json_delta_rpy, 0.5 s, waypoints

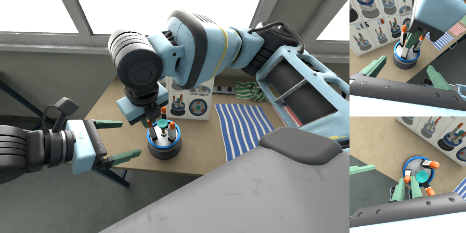R 428 -53 990, 18 1 -98, 26 -97 3, 17. L 402 23 989, 20 -76 -62, -97 -25 -1, 108. Base. Head -25 50. Camera 193 -32 1281, 58 -27 -77, -42 -91 0

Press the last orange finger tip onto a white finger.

{"right": {"position": {"x": 0.4, "y": -0.1, "z": -10.3}, "grip": 0.10}, "left": {"position": {"x": -0.3, "y": 0.0, "z": 0.0}}, "base": {"forward": -0.1, "left": 0.2, "turn_left": 0.0}, "head": {"pan": 0.1, "tilt": 0.1}}
